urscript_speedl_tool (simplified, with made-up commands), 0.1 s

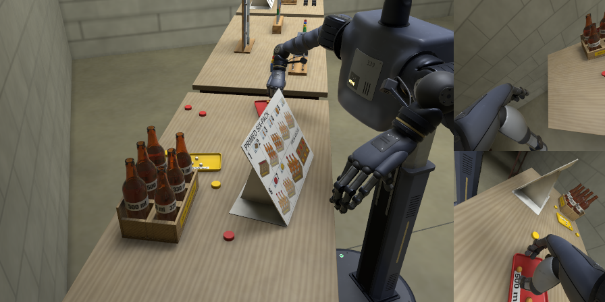R 218 843 1708, 0 100 0, -28 0 -96, 42, tips 15 18 124, 24 75 126, 6 76 126, -10 40 66, -21 39 60. L 249 503 627, 0 100 0, 94 0 34, 96, tips 15 12 123, 21 -106 124, 4 -106 125, -13 -107 122, -28 -104 102. Base. Camera 903, -1 54 84, 100 2 0

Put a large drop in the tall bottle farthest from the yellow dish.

right: speedl(in_tool([-0.009, 0.004, 0.033, 0.00, 0.00, 0.00]), a=5)
right: rq_move(176)
right: set_thumb([0.001, 0.078, 0.000])
right: set_index([0.000, -0.100, 0.000])
right: set_middle([0.000, -0.090, 0.000])
right: set_ring([0.000, 0.000, 0.000])
right: set_little([0.000, 0.000, 0.000])
left: speedl(in_tool([0.000, 0.000, 0.000, 0.00, 0.00, 0.00]), a=5)
left: rq_move(0)
left: set_thumb([0.000, 0.000, 0.000])
left: set_index([0.000, 0.000, 0.000])
left: set_middle([0.000, 0.000, 0.000])
left: set_ring([0.000, 0.000, 0.000])
left: set_little([0.000, 0.000, 0.000])
set_base([0.000, 0.000, 0.00])
